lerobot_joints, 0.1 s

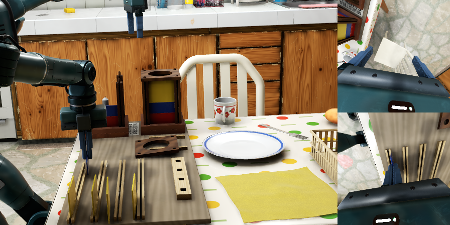R joints 85 58 -106 124 -104 75 -27, 358 -222 59, 1 0 -100, 100 8 1, 1. L joints 112 60 -100 87 -80 99 -138, 487 371 278, 1 0 -100, -26 97 0, 110. Torso joints 347. Base. Camera 515 -1469 532, 4 96 -29, 100 -5 -3
{"right_j1.pos": 85.0, "right_j2.pos": 58.0, "right_j3.pos": -105.8, "right_j4.pos": 123.6, "right_j5.pos": -104.1, "right_j6.pos": 74.8, "right_j7.pos": -26.7, "right_grip.pos": 1, "left_j1.pos": 111.6, "left_j2.pos": 59.7, "left_j3.pos": -99.7, "left_j4.pos": 86.6, "left_j5.pos": -79.9, "left_j6.pos": 99.3, "left_j7.pos": -138.0, "left_grip.pos": 100, "t1.pos": 346.5, "forward.pos": 0.0, "left.pos": 0.0, "turn_left.pos": 0.0}

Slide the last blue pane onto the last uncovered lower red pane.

{"right_j1.pos": 89.4, "right_j2.pos": 59.0, "right_j3.pos": -102.2, "right_j4.pos": 125.9, "right_j5.pos": -97.8, "right_j6.pos": 79.9, "right_j7.pos": -27.1, "right_grip.pos": 0, "left_j1.pos": 111.6, "left_j2.pos": 59.7, "left_j3.pos": -99.7, "left_j4.pos": 86.5, "left_j5.pos": -79.9, "left_j6.pos": 99.2, "left_j7.pos": -138.1, "left_grip.pos": 100, "t1.pos": 346.6, "forward.pos": 0.0, "left.pos": 0.0, "turn_left.pos": 0.0}
